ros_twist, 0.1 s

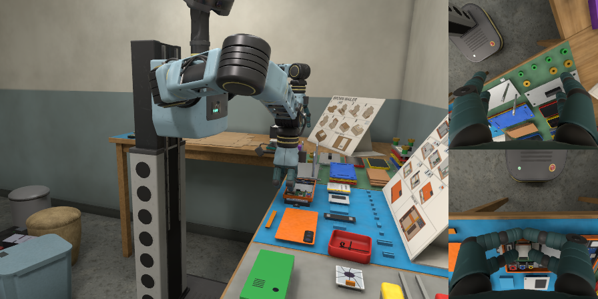R 360 -96 20, 0 0 -100, 0 100 0, 0, tips 19 -7 109, 19 7 108, -19 15 109, -19 -15 109. L 331 370 154, 0 0 -100, 50 87 0, 112, tips 19 66 131, 19 -66 131, -19 -66 131, -19 66 131. Base. Camera 467 -937 321, -32 92 -21, 94 33 1

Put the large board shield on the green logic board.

right_twist: {linear: {x: -0.001, y: 0.000, z: -0.009}, angular: {x: 0.00, y: 0.00, z: 0.00}}
right_gripper: {position: 0.001}
right_thumb: {thumb_x: 0.000, thumb_y: 0.000, thumb_z: 0.000}
right_index: {index_x: 0.000, index_y: 0.000, index_z: 0.000}
right_middle: {middle_x: 0.000, middle_y: 0.000, middle_z: 0.000}
right_ring: {ring_x: 0.000, ring_y: 0.000, ring_z: 0.000}
left_twist: {linear: {x: 0.000, y: 0.000, z: 0.000}, angular: {x: 0.00, y: 0.00, z: 0.00}}
left_gripper: {position: 0.112}
left_thumb: {thumb_x: 0.000, thumb_y: 0.000, thumb_z: 0.000}
left_index: {index_x: 0.000, index_y: 0.000, index_z: 0.000}
left_middle: {middle_x: 0.000, middle_y: 0.000, middle_z: 0.000}
left_ring: {ring_x: 0.000, ring_y: 0.000, ring_z: 0.000}
cmd_vel: {linear: {x: 0.000, y: 0.000}, angular: {z: 0.00}}
